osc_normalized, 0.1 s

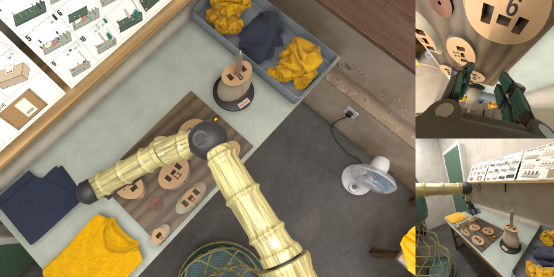R 701 93 157, 21 -62 -76, 95 32 0, 55. Base. Camera 375 -90 1452, 24 -11 -97, -43 -90 -1

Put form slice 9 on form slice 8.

[-0.017, 0.083, -0.081, -0.003, 0.001, -0.003, 0.02, 0.000, 0.000, 0.000]
